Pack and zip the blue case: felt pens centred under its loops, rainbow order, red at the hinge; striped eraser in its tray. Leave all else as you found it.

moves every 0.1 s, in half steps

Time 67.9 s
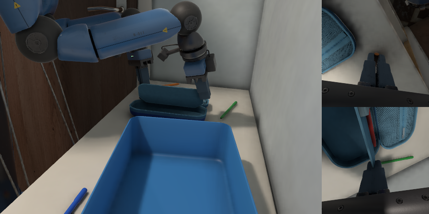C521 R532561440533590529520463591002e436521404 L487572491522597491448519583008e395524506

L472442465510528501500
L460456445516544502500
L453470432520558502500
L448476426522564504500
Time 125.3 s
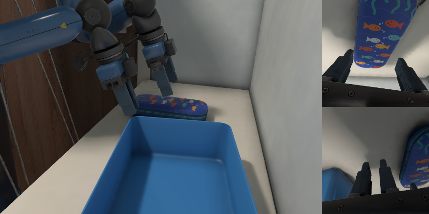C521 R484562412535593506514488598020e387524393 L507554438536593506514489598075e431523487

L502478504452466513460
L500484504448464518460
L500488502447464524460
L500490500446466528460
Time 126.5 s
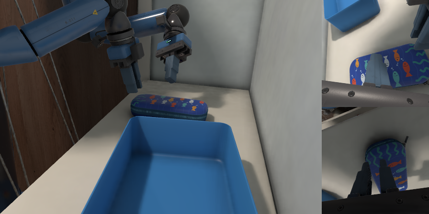C521 R483558442523597508537484592020e403526396 L507550439491564424420541544000e434524500

R501504613508532521500 L499510506473478557500
R505516595499532526500 L499516508477480558500
R508524573492530531500 L501520508482482554500
R507528547493522525500 L501522506487488543500
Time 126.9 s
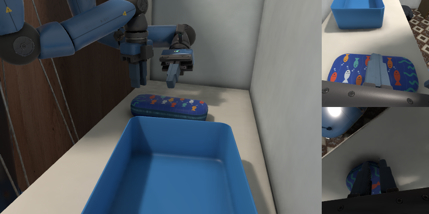C521 R484562461504600502559496581020e421524410 L507554441479544413404509527000e439523501

R503528523494512513500 L500522504493492529500
R499518508497504506500 L498514502498496514500
hold
hold
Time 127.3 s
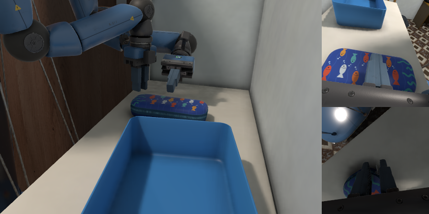C521 R484565463500600500562500579020e424523413 L507556442478541411403500525000e441522501

hold
R504510498 L507516513512500497500
R506520499500502500500 L511532523521500494500
R504522500 L508530515515500496500
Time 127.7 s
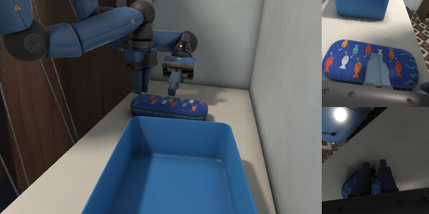C521 R485568463500600500562501578020e424523413 L508561445479549416403500525000e442522502

R502522500 L502522504
R500522500 L498520500
R500520500500500500480 L498522500
R502512500 L496524500
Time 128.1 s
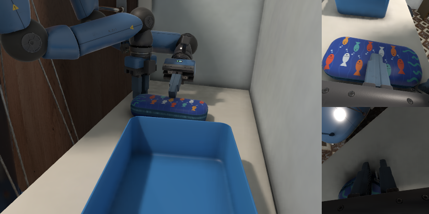C521 R485572463500600500562500578020e424523413 L509562445479549415403501525000e443521501

hold
hold
L496524500
hold
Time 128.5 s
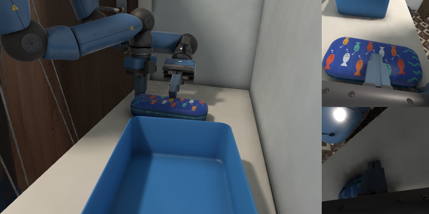C521 R485572463500600500562500578001e424523412 L509562445479548415403502525000e443522502

R500500498500496500500
R487500492500482500500
R470500484500466500500
R463500470500456500500
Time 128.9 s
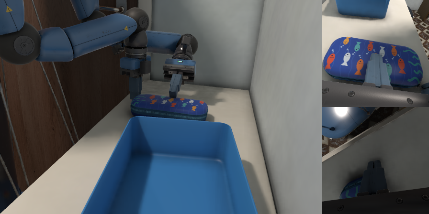C521 R480572461500600500547500588001e421524410 L509562445479548415403502525000e443522502

R464500460500450502500
R473500451500450502500
R482500446500450502500
R488500442500450500500
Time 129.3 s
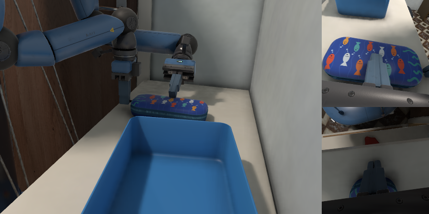C521 R474572450500600500509500600001e412526402 L509562445479548415403502525000e443522502

R492500443500450500500
R496500443500450502500
R505500442498452502500
R517500444498452500500
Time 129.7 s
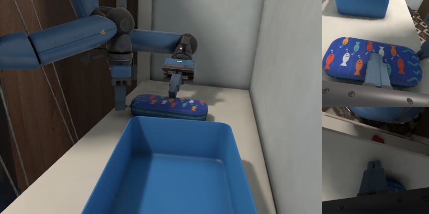C521 R473572437500600500471500596001e406526397 L509562445479548415403502525000e443522502

R528500449500452500500
R539500456500452500500 L496524500
R548500463498452500500
R556500472498454500500
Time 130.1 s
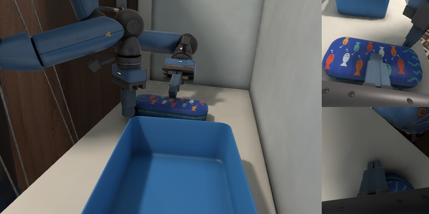C521 R481572428500600500438500579001e407526398 L509562445479548415403502525000e443522502

R559500479500456500500
R558500482500458500500
R558500482500460500500
R558500482500462498500
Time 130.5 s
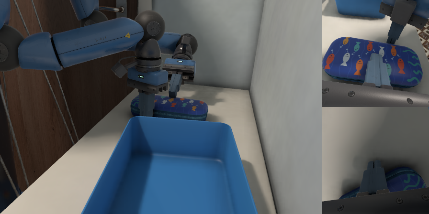C521 R493572424499600500417499555001e417525400 L509562445479548415403502525000e443522502

R558500484500464498500
R558500484500464500500
R560500485500464500500
R560500485500466498500
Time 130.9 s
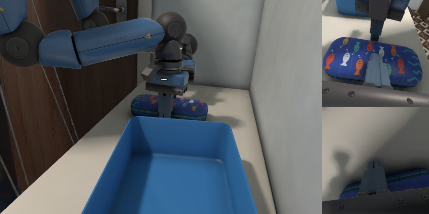C521 R505572420499600500405500530001e428523402 L509562445479548415403502525000e443522502

R560500487500468498500
R558500486500468500500
R558502486502468500500
R560502489502466500500
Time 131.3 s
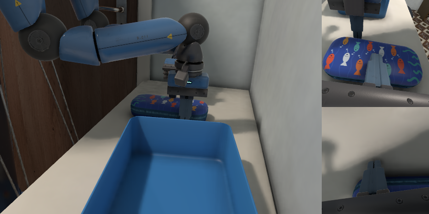C521 R518572417499600500400499505001e439519403 L509562445479548415403502525000e443522502

R559500491500464498500
R560500501500462498500
R559502511502462500500
R554502524502462500500
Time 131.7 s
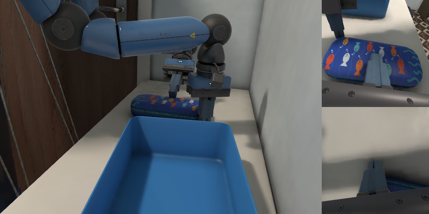C521 R530572417500600500403500475001e451513404 L509562445479548415403502525000e443522502

R546500535500460500500
R537502546500460500500
R528502552502462500500
R522502555502462500500
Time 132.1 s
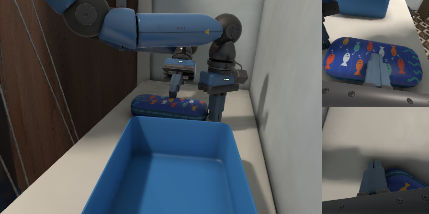C521 R538572427500600499415500447001e460507409 L509562445479548415403502525000e443522502

R522500555502458500500
R517502548502452500500
R511502542502450500500
R506502535500448502500
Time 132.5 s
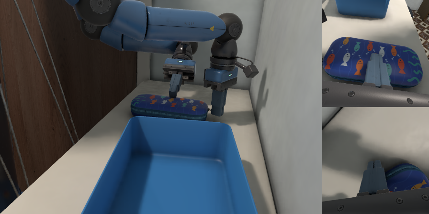C521 R541572438501600499440500420001e465501414 L509562445479548415403502525000e443522502

R502502532500446502500
R499502530502446500500
R497502528502448500500
R493502527500448502500
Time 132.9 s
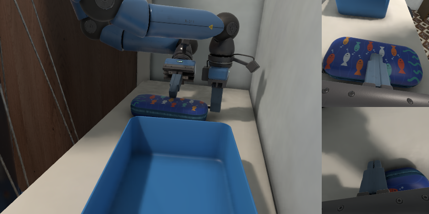C521 R540572444501600500477500403001e466499418 L509562445479548415403502525000e443522502

R489502527500448502500
R485502524500450502500
R486502520500458502500
R491500511502476502500
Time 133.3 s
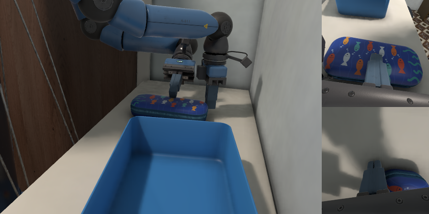C521 R538572449501600500512499401001e464500420 L509562445479548415403502525000e443522502

hold
R498502500500500502500
hold
R498500500500502502521
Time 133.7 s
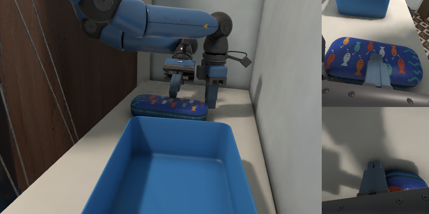C521 R538572450501600500513500401001e464500420 L509562445479548415403502525000e443522502

hold
hold
hold
hold
R504502500500500500500
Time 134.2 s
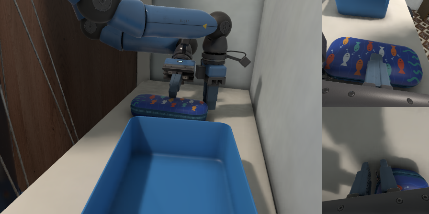C521 R537572450500600500513500401022e464500420 L509562445479548415403502525000e443522502

R504500500 L496520500
R504480498 L496502500
R502458498 L496482502508500501500
R495442491503506494500 L497458512513496493500
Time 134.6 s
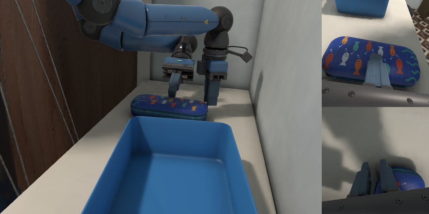C521 R537569450501600500513500401022e463501420 L508562445479549416403500524000e441522502

R484436480503512488538 L497448530524492487540
R474448467506518481500 L495464548539486478540
R465466454511526475500 L495480560549480473540
R453476438513538473500 L497490564554474472540
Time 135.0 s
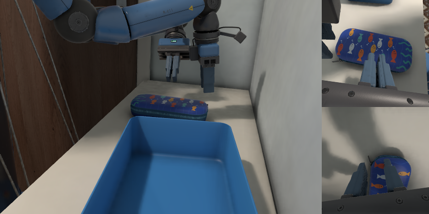C521 R532556443515599504500505400041e450513413 L508552455497573432402510515015e432525502

R444478427515548472500 L501494564555472474540
R437478418519554476500 L500492566555470476531
R431476416518556484500 L498488572553468476500
R436478422515548490500 L493484576545466479500
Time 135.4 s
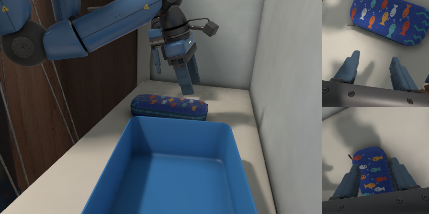C521 R519550426534594507464520409060e426524402 L508550470525592469403526499060e420526503

R445480433511534493500 L493482576536470484500
R459484449506520497500 L493484564523480491500
R472488465502510498500 L495488546511488495500
R486494480500504500500 L497496524
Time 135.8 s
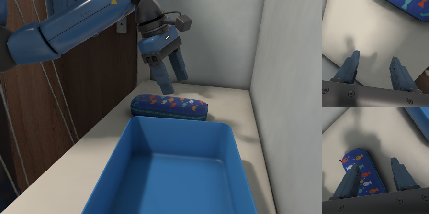C521 R509546414539592507450527418060e414526398 L506546484537593491407536489060e414526504

hold
L500500500502500500500
hold
L500500498
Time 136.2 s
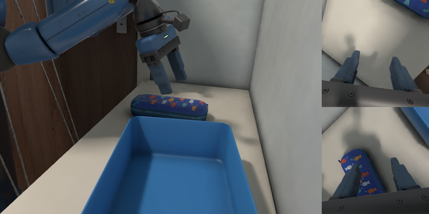C521 R509546413539592506449527418060e414526398 L506546485537593493407536488060e414526504

hold
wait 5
R498500500
hold
hold
